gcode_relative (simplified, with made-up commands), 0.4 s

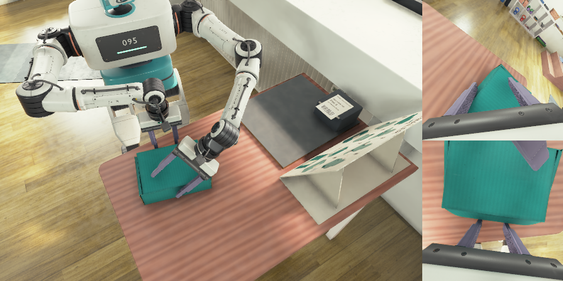R 404 22 784, -1 -1 -100, -8 -100 1, 60. L 573 -11 816, -5 -70 -71, -61 -54 58, 90. Base. Camera 1029 -5 1608, -57 18 -80, 33 94 -3

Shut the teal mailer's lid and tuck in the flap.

T1 G91 G1 X15.2 Y-1.2 Z31.7 A0.0 B0.0 C0.0 S60.4
T2 G91 G1 X4.6 Y-1.3 Z0.1 A0.4 B4.0 C3.9 S89.7
